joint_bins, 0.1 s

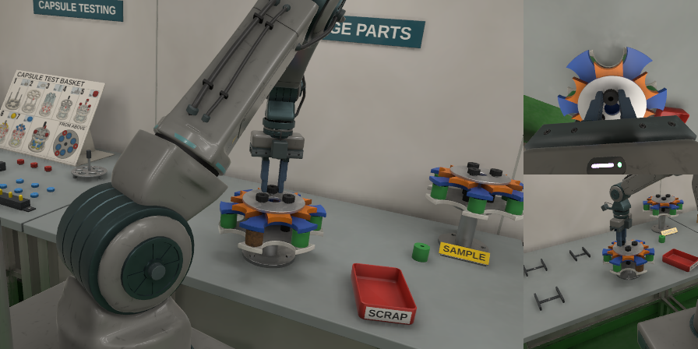R joints 17 39 42 94 -29 58 -5, 588 113 152, 1 1 -100, 63 -78 0, 25. Torso joints 549. Base. Camera -243 -330 476, 83 47 -30, 52 -85 8

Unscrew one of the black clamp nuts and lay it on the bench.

133 132 137 128 121 131 87 0 128 128 128 128
